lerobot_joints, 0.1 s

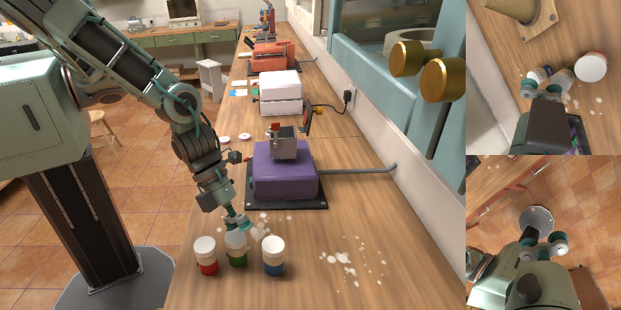R joints 160 -7 67 81 66 -74 135, 382 68 451, 0 3 -100, 72 -70 -2, 40. L joints 130 -10 -39 120 -30 18 -79, 540 418 117, 53 20 -83, -77 -28 -56, 40. Torso joints 690. Camera 909 287 533, -80 29 -53, 39 91 -9
{"right_j1.pos": 159.9, "right_j2.pos": -7.0, "right_j3.pos": 67.1, "right_j4.pos": 80.6, "right_j5.pos": 66.3, "right_j6.pos": -73.6, "right_j7.pos": 134.6, "right_grip.pos": 100, "left_j1.pos": 129.9, "left_j2.pos": -9.8, "left_j3.pos": -38.6, "left_j4.pos": 120.2, "left_j5.pos": -29.7, "left_j6.pos": 17.6, "left_j7.pos": -79.4, "left_grip.pos": 100, "t1.pos": 690.2}

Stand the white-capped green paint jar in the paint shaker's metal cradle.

{"right_j1.pos": 159.9, "right_j2.pos": -7.1, "right_j3.pos": 67.0, "right_j4.pos": 80.5, "right_j5.pos": 66.3, "right_j6.pos": -73.6, "right_j7.pos": 134.5, "right_grip.pos": 100, "left_j1.pos": 128.8, "left_j2.pos": -9.5, "left_j3.pos": -38.2, "left_j4.pos": 119.9, "left_j5.pos": -29.4, "left_j6.pos": 18.6, "left_j7.pos": -79.2, "left_grip.pos": 0, "t1.pos": 690.2}
